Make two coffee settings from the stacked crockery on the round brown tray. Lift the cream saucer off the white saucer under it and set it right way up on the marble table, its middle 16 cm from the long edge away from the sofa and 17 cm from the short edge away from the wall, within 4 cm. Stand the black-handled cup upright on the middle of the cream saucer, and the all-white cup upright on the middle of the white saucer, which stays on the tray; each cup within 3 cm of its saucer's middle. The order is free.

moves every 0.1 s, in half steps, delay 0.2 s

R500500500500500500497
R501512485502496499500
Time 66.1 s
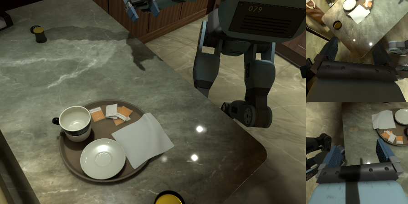C550 R508641476550549429421493439094e509685580 L627624385414550494515537592094e735669416

R504530459503490497493
R505546437503486497500
R505556425505482496496
R505560418505482496500
R504562415505480496495e444478451
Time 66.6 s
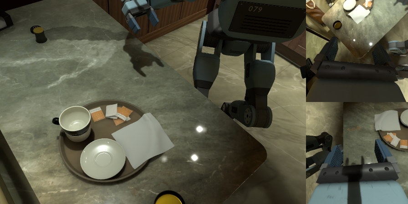C550 R508649466557549434426496433083e505684576 L627624385414551494515537592094e735669416

R504562415506480498500
R502562415508482499496
R500560414506482500500
R499558412507482502494
R497558413506484506500
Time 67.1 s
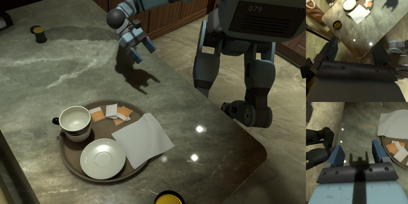C550 R510666443569551449440502420074e489679561 L627624385414551494515537592094e735669417

R497556411507484508494
R493552414505484509500
R490546417506486513500e454440408
R488540424505488515494e459434410
R482532430504490520500e482474418
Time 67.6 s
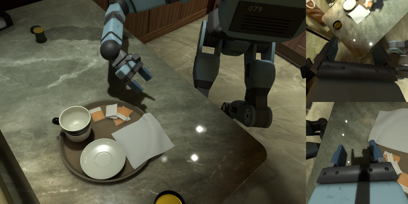C550 R509681419574558465454505411062e475668538 L627624385414551494515537592094e735669416

R481528435503492522500e510532421
R479524435502494527494e522548424
R476518438502496531500e517524427
R472506446501498535497e506498439
R472498459500500538500e500486454
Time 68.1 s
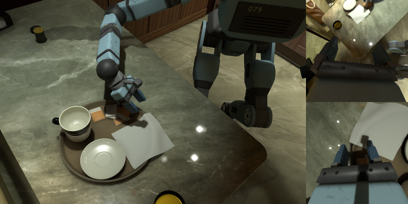C550 R504690401562573473461500408050e472666515 L627624385414551494515537592094e735669416

R471492467500502538496
R470490472499504536500
R468488472497504537496
R469488474497502537500
R469488474497502537497
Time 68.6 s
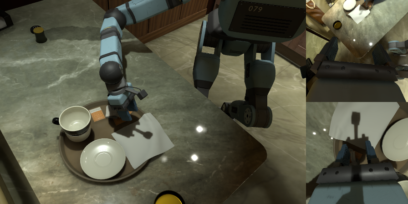C550 R496689390533590473463486408039e472664502 L627624385414551494515537592094e735669416

R470488472497502537500
R469496468499504536496
R466508460498504534500
R469520457498502528500
R480532462499500515500
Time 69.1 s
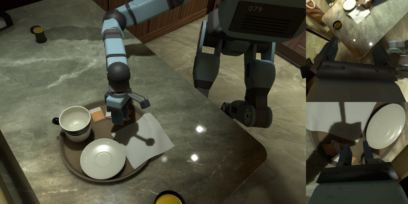C550 R487686382500596471468473409032e473661494 L627624385414550494515537592094e735669416

R490530474
R496516489
hold
hold
hold
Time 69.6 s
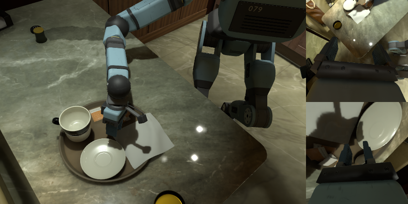C550 R482692375491595471470469410032e476663487 L627624385414551494515537592094e735669416

R500500500
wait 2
R494522489
R489542480
R491550478
R492546482
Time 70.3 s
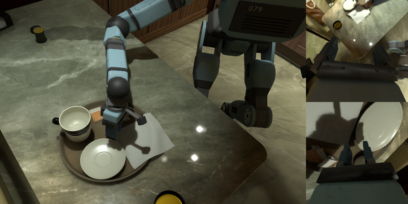C550 R482695374491595470470469410032e477664487 L627624385414550494515537592094e735669416

R496540487e515522489
R495532491
R500518500
R504504511
R505504517
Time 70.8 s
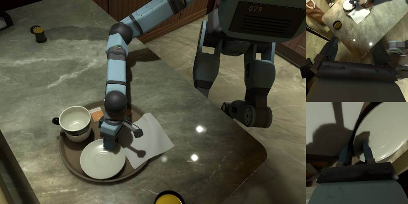C550 R480706370491595470470469410032e480669483 L627624385414551494515537592094e735669416

R505504517500500500487
R502504506489500504500
R499502496479500507500
R499502496485500505500
hold
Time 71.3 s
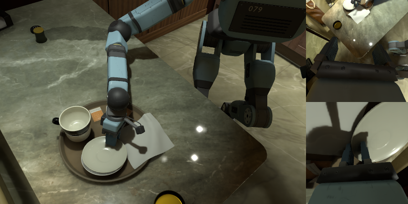C550 R481706372488593464471462412021e479669488 L627624385414550494515537592094e735669416

hold
R500504500500500500480
hold
hold
R502514508
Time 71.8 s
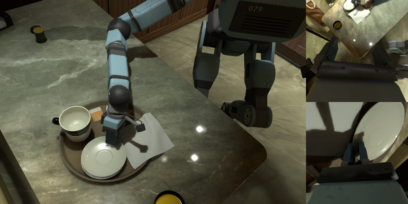C550 R481704371486590458472456415014e478669490 L627624385414550494515537592094e735669416

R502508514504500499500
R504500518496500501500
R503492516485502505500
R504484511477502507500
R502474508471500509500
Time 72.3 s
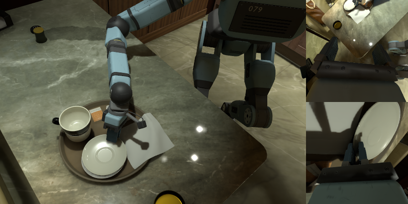C550 R481703373485587453473450418012e476668493 L627624385414550494515537592094e735669416

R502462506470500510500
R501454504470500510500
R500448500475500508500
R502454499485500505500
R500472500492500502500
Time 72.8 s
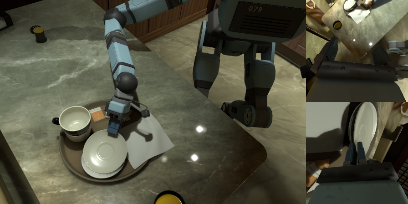C550 R482693375477568431478427435008e472665504 L627624385414550494515537592094e735669416

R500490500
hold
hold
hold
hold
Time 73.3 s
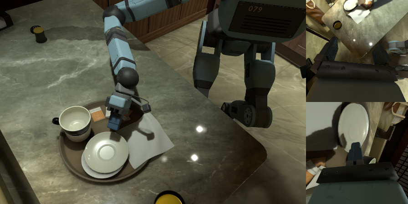C550 R482688375476564427479423439000e471663506 L627624385414550494515537592094e735669416

R501502502500500500519
R504512513504500499500
R510524524508500498500
R511532528511500496500
R510536526511500496500
R506538513
R500536500
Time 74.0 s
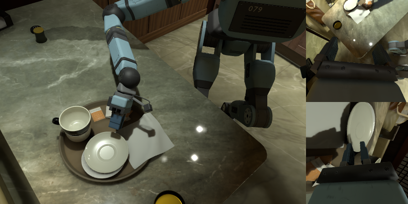C550 R483692379477568431478427435019e471662508 L627624385414550494515537592094e735669416

R495526485501500497500
R493514477
R491508473
R493508477
R496506487
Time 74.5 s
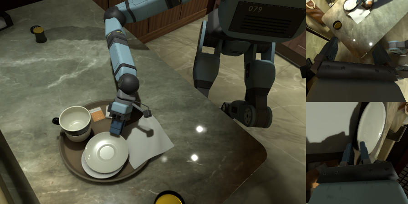C550 R483700378478571433477430433019e472665507 L627624385414551494515537592094e735669416

R499502496
hold
R500498500500500500481
hold
hold
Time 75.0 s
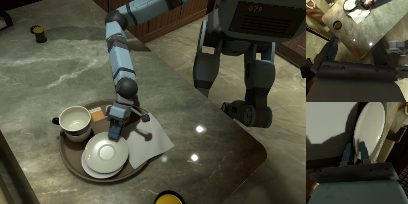C550 R482701375478571433477430433019e474667504 L627624385414550494515537592094e735669416

R500500500
R501504502
R501498502502500499500
R501488502
R501476502502500499500
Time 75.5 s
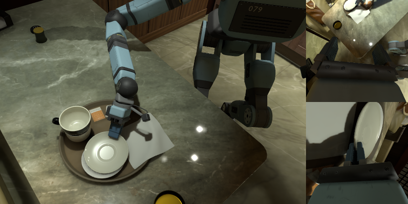C550 R482700375478570432477428434006e474667504 L627624385414550494515537592094e735669416

R501468504500500500500
R502462506497500503500
R502452506491500505500
R502452506490500503500
R501458504490500503500
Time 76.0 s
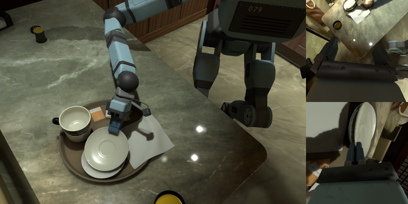C550 R482692375477568431478427435004e472664505 L627624385414551494515537592094e735669416

R503476501
hold
hold
hold
R523482505498496501500
R551468509498492501500
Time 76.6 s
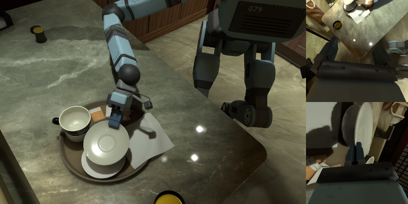C550 R483685376476565428480424439004e470661507 L627624385414551494515537592094e735669416

R575474510498484501500
R592492511498472501500
R599506513500466500500
R600510512499464498500
R600510512497464499500
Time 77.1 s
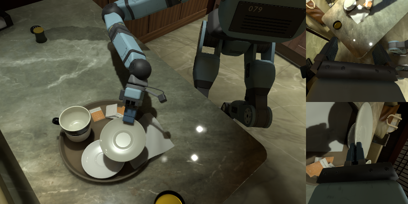C550 R498681378485564425488423437004e470660507 L627624385414550494515537592094e735669416

R599510514498464501500
R599510514498462501500
R599510514498462501500
R599510514499464498500
R597510515499464498500
